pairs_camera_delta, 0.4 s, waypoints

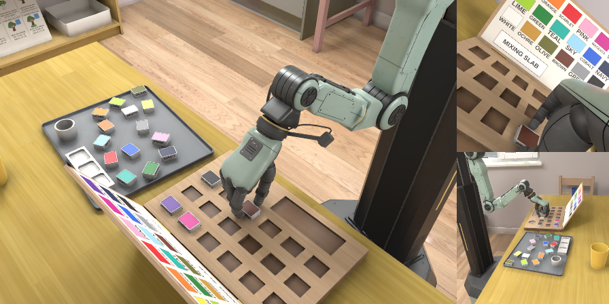R 43 112 902, -1 72 69, -75 45 -48, 18, tips 20 30 149, 20 81 150, 9 53 78, -13 51 70. Base. Camera 1607, 0 -73 -68

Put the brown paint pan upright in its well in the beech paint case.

position x=+0 y=-3 z=-3 rotation rx=+0.0 ry=+0.0 rz=+0.0 grip=+7 thumb thumb_x=+0 thumb_y=-5 thumb_z=+0 index index_x=-1 index_y=+6 index_z=+0 middle middle_x=-1 middle_y=-1 middle_z=+11 ring ring_x=+0 ring_y=-3 ring_z=+10
